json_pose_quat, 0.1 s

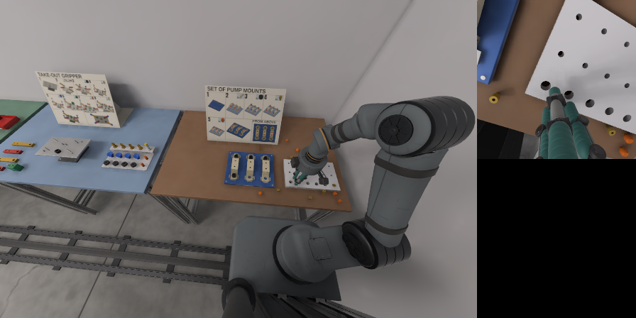R 372 -75 906, 1 -1 -100, 93 -38 1, 21. Base. Head 5 56. Camera 11 175 1586, 56 5 -83, 9 -100 0
{"arm": {"position": [0.372, -0.075, 0.906], "rotation": [0.007, 0.830, 0.558, 0.003], "gripper": 0.021}, "base": [0.000, 0.000, 0.000], "head": [0.086, 0.977]}

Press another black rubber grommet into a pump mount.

{"arm": {"position": [0.375, -0.020, 0.906], "rotation": [0.001, 0.802, 0.597, 0.001]}}
